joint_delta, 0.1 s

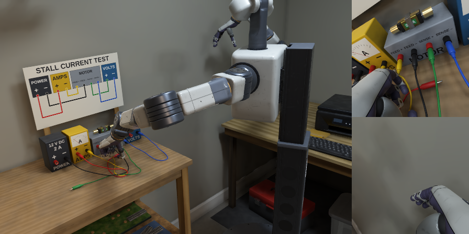R joints -51 82 106 120 99 -106 23, 327 -445 372, 0 0 -100, 100 0 0, 96, tips 15 -12 123, 21 106 124, 4 106 125, -13 107 122, -28 104 102. L joints 96 73 -118 107 59 -35 50, 545 355 17, 0 -10 -99, -100 5 0, 16, tips 17 -29 106, 16 -76 109, 6 -43 74, -10 -41 66, -21 -39 60. Torso joints 690. Base. Camera -217 1257 614, 43 -83 -35, -90 -44 -6

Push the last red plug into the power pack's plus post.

L532506493472669523260499t500500500i501503500m500500499r500500499l500500499
